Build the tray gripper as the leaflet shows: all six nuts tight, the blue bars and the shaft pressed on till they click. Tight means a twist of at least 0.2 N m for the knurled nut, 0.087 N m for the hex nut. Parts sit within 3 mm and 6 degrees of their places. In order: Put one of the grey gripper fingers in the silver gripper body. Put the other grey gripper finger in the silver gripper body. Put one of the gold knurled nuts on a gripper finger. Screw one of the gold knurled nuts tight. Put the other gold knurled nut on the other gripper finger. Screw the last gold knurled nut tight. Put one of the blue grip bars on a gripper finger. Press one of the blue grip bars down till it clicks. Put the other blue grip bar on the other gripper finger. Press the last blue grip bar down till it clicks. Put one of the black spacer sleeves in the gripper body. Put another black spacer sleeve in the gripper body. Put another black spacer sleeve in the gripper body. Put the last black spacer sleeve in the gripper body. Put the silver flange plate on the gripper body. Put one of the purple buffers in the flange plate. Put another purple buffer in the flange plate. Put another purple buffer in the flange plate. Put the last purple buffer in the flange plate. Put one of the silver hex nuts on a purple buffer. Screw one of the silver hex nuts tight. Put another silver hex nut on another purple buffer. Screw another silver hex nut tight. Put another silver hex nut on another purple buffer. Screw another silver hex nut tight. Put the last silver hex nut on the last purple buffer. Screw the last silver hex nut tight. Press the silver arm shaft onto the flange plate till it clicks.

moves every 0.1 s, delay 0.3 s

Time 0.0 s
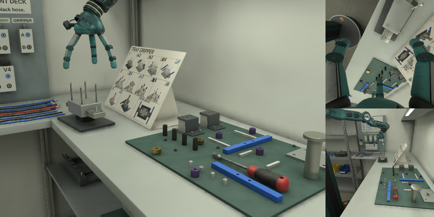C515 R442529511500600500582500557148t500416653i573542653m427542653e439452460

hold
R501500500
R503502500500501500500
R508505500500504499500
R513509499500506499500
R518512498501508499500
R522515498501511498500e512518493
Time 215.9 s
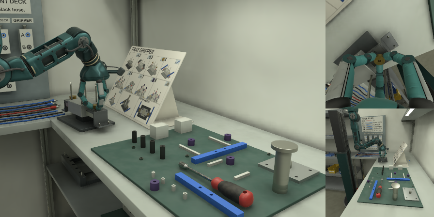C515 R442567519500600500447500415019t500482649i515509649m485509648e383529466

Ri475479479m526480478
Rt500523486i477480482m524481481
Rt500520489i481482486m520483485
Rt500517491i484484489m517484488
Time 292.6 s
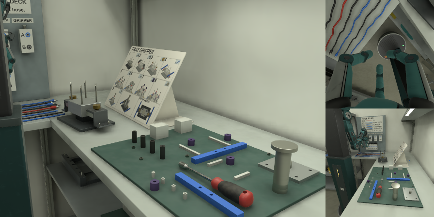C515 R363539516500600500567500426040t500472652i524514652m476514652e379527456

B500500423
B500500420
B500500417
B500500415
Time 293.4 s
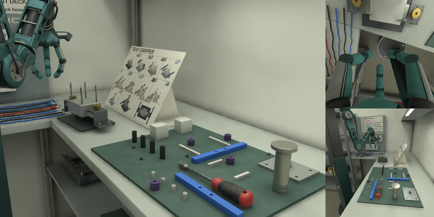C515 R406539518500600500529500404040t500472652i524514652m476514652e396527457

B500500411
B500500413
B500500414
B500500417
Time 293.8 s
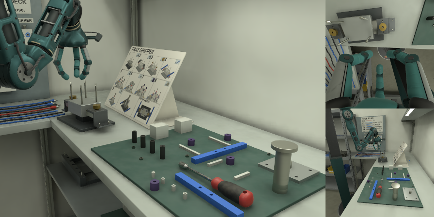C515 R430539511500600500504500400040t500472652i524514652m476514652e405527455

B500500420
B500500424
B500500428
B500500432
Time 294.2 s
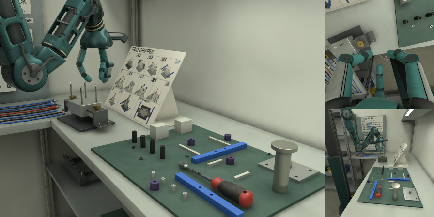C515 R451539498500600500480500402040t500472652i524514652m476514652e413527450

B500500437
B500500443
B500500449
B500500455
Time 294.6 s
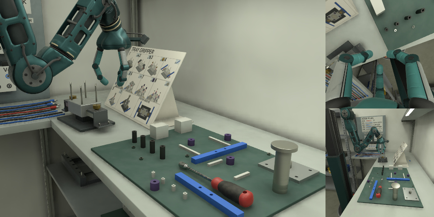C515 R466539484500600500460500408040t500472652i524514652m476514652e418527444

B500500461
B500500468
R500500501 B500500475
B500500482
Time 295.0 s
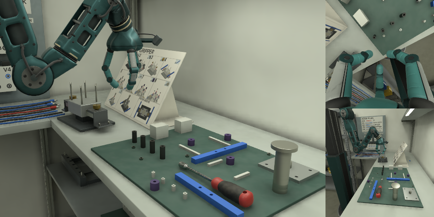C515 R474539472500600500447500415040t500472652i524514652m476514652e422527440

R499500501 B500500490
hold
hold
R497501507500495500500 B500500500
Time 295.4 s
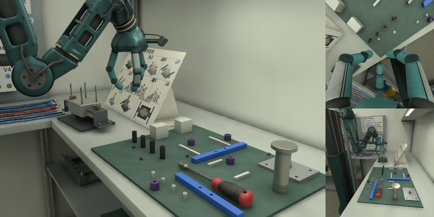C515 R478539467500600500442500419040t500472652i524514652m476514652e423527437

R494502514500489500500
R492502520500484500500
R492503523500482500500
R491503524500480500500
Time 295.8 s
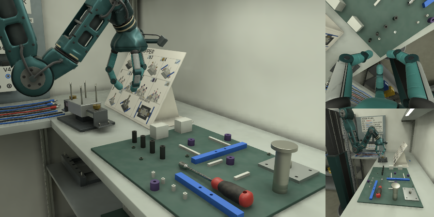C515 R477539468500600500445500416040t500472652i524514652m476514652e423527437

R490503524500480500500
R490503524500481500500
R490503525501481501500
R490502525501480501500
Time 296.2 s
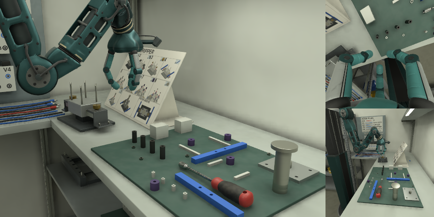C515 R473540478500600499469499405040t500472652i524514652m476514652e424527440

R489502525500480500500
R488502525500481500500
R487501525501481500500
R486501525501481500500
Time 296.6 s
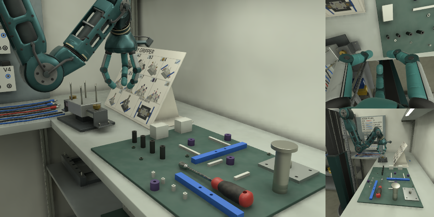C515 R469541488500600499497499400040t500472652i524514652m476514652e426526443

R486501525501481499500
R485501525502480499500
R485501525502480499500
R484500525503481499500
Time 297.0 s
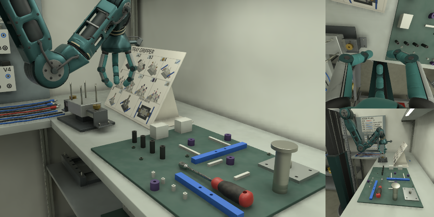C515 R464542499501600500525499403040t500472652i524514652m476514652e427525448

R483500525503481498500
R482500525504481497500
R482500525504481497500
R481500525504481498500
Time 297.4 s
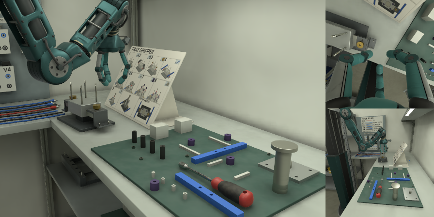C515 R457542509503600503551501414040t500472652i524514652m476514652e428524453

R480500525504481498500
R479500525505482497500
R478500525505482497500
R477500525505481497500
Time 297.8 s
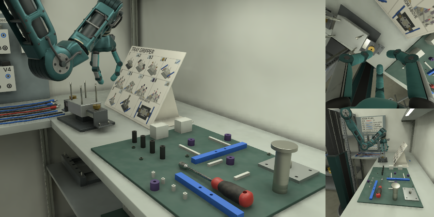C515 R450542520505599509573503431040t500472652i524514652m476514652e427522458

R476499525504481497500
R474500525504481497500
R473501525504481497500
R472501525504481497500
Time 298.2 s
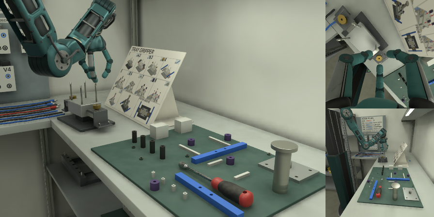C515 R441542531506598517588502453040t500472652i524514652m476514652e425521463

R472501525503481497500
R471502526503481497500
R470503526502481498500
R471506524498482498500
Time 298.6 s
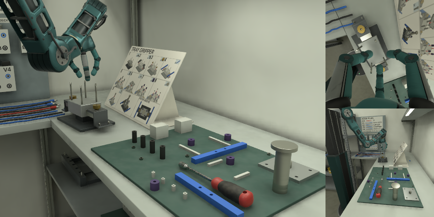C515 R429542542505597524598500479040t500472652i524514652m476514652e422518470

R474510523494484499500
R481514518490488500500
R488515512487492500500
R493515506486495500500
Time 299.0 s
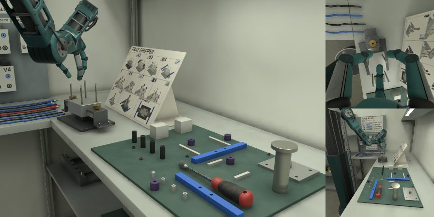C515 R417545552503597524600496506040t500472652i524514652m476514652e419514479

R497516502487498501500
R499519499491499501500
R500520499
R500513499
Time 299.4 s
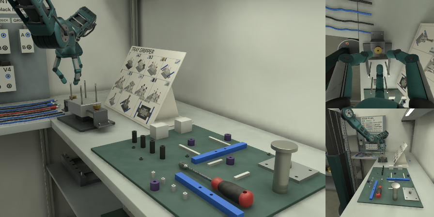C515 R412551556501600506599498517040t500472652i524514652m476514652e418504491

R500505500
R500500500
hold
R500500500t500502500i498499500m502499500
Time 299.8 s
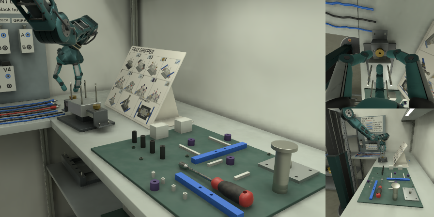C515 R412558556500600500598500517040t500472652i524514652m476514652e418501494

R500504500t500504499i496498499m505497498
R500507500t500514495i483490493m518490492
R500508500t500501499i498499499m502499499
R500508500t500510497i488493495m512493495
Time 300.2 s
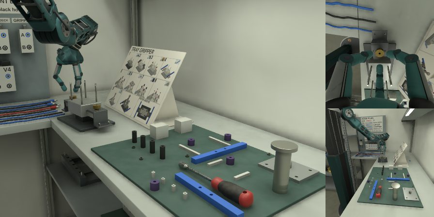C515 R412558556500600500598500517038t500473652i523514652m476514652e418501494

R500508500t500494503i507504504m492505504
R500508499
R500508500500501500500
R500508500
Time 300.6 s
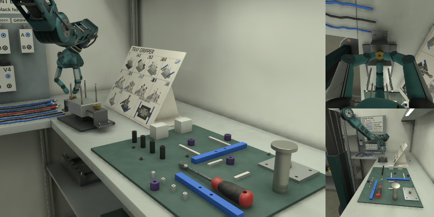C515 R412561556500600500598500517017t500481649i514508649m487508648e418501494

R500508500
R501508500500499500500i501501500
R500505499500495500500
R500501500500491500500
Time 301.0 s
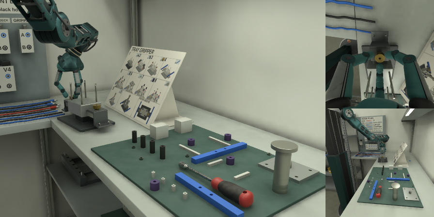C515 R412565556500600500599500517032t500475652i520512652m479512652e418501494

R500500500500487500500
R500500500500486500500
R500500500500486500500
R500500500500488500500
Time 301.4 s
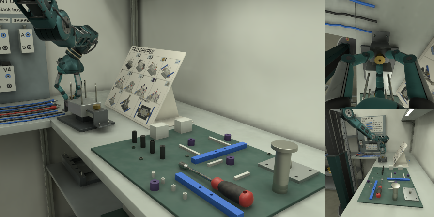C515 R412566556500600500597500525033t500475652i521512652m479512652e418499496

R500500499500493500500
hold
hold
hold
